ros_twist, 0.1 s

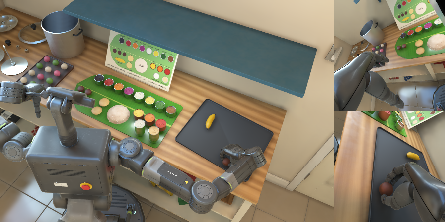R 163 -662 26, 2 1 -100, 81 59 2, 29, tips 15 25 125, 23 69 125, 6 69 125, -9 41 61, -21 40 55. L 222 157 325, 0 0 -100, -100 0 0, 96, tips 15 12 123, 21 -106 124, 4 -106 125, -13 -107 122, -28 -104 102. Base. Camera -517 -369 1307, 60 1 -80, 5 -100 3

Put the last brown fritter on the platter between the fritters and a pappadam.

right_twist: {linear: {x: -0.002, y: 0.005, z: 0.049}, angular: {x: 0.00, y: 0.00, z: 0.00}}
right_gripper: {position: 0.014}
right_thumb: {thumb_x: 0.000, thumb_y: 0.000, thumb_z: 0.000}
right_index: {index_x: 0.000, index_y: 0.000, index_z: 0.000}
right_middle: {middle_x: 0.000, middle_y: 0.000, middle_z: 0.000}
right_ring: {ring_x: 0.000, ring_y: 0.000, ring_z: 0.000}
right_little: {little_x: 0.000, little_y: 0.000, little_z: 0.000}
left_twist: {linear: {x: 0.000, y: 0.000, z: 0.000}, angular: {x: 0.00, y: 0.00, z: 0.00}}
left_gripper: {position: 0.096}
left_thumb: {thumb_x: 0.000, thumb_y: 0.000, thumb_z: 0.000}
left_index: {index_x: 0.000, index_y: 0.000, index_z: 0.000}
left_middle: {middle_x: 0.000, middle_y: 0.000, middle_z: 0.000}
left_ring: {ring_x: 0.000, ring_y: 0.000, ring_z: 0.000}
left_little: {little_x: 0.000, little_y: 0.000, little_z: 0.000}
cmd_vel: {linear: {x: 0.000, y: 0.000}, angular: {z: 0.00}}
